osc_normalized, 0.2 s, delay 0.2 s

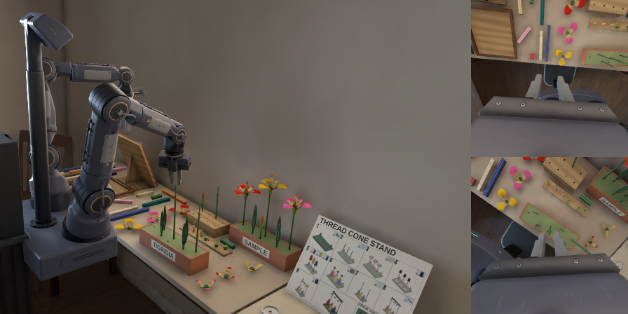R 389 -206 323, 24 21 -95, 64 -77 0, 17. L 402 187 436, -1 0 -100, 0 -100 0, 32. Base. Camera -552 -1445 925, 68 67 -30, 72 -69 8

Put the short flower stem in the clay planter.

[0.260, 0.060, 0.048, -0.009, 0.011, -0.033, 0.57, 0.003, 0.000, -0.001, 0.000, 0.000, 0.000, 0.42, 0.000, 0.000, 0.000]
